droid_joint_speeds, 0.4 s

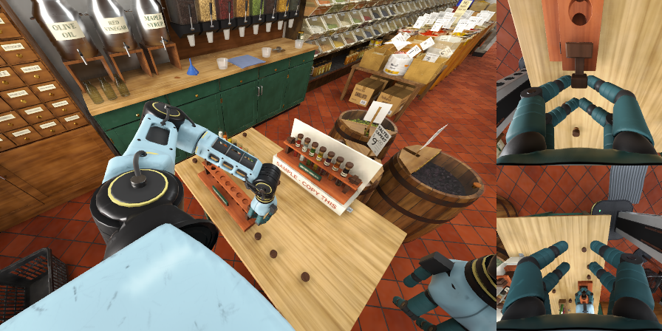R joints 117 39 -109 125 -73 78 81, 358 -99 312, 0 0 -100, -100 2 0, 30, tips 19 -23 131, 19 23 131, -19 23 131, -19 -23 131. L joints 74 72 -108 125 -115 67 60, 341 267 101, 0 1 -100, 100 1 0, 16, tips 19 16 131, 19 -16 130, -19 -6 127, -19 6 127. Torso joints 803. Base. Head 50 47. Camera 105 62 703, 44 53 -73, 77 -64 0

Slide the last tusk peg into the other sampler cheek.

[0.00, 0.00, 0.00, 0.00, 0.00, 0.00, 0.00, 0.74, 0.000, 0.000, 0.000, 0.000, 0.000, 0.000, 0.000, 0.000, 0.000, 0.000, 0.000, 0.000, 0.00, 0.07, 0.00, -0.02, 0.02, -0.02, -0.09, 0.99, 0.000, 0.000, 0.000, 0.000, 0.000, 0.000, 0.000, 0.000, 0.000, 0.000, 0.000, 0.000, 0.000, 0.000, 0.000, 0.000, 0.00, 0.00]
